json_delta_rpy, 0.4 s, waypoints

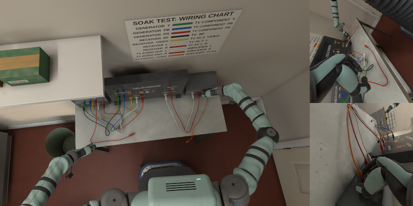R 597 -297 31, 40 3 -92, -9 100 -1, 0, tips 18 31 89, 15 49 92, 6 37 53. L 338 400 123, 38 12 -92, -30 95 0, 8, tips 15 -25 91, 15 -54 92, 5 -37 62. Base. Camera 226 63 1218, 28 -3 -96, -11 -99 0

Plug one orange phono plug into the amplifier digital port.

{"right": {"position": {"x": 0.7, "y": -1.8, "z": 2.9}, "rotation": {"roll": 0.1, "pitch": -0.1, "yaw": -0.4}, "thumb": {"thumb_x": 0.1, "thumb_y": -1.6, "thumb_z": 0.3}, "index": {"index_x": 0.0, "index_y": 1.0, "index_z": 0.2}, "middle": {"middle_x": 0.0, "middle_y": 0.0, "middle_z": -0.1}}, "left": {"position": {"x": 1.3, "y": -0.2, "z": -0.5}, "rotation": {"roll": 0.0, "pitch": 0.1, "yaw": 0.0}, "thumb": {"thumb_x": 0.0, "thumb_y": 0.1, "thumb_z": 0.0}, "index": {"index_x": 0.0, "index_y": 0.2, "index_z": 0.0}, "middle": {"middle_x": 0.0, "middle_y": -0.3, "middle_z": 0.2}}}
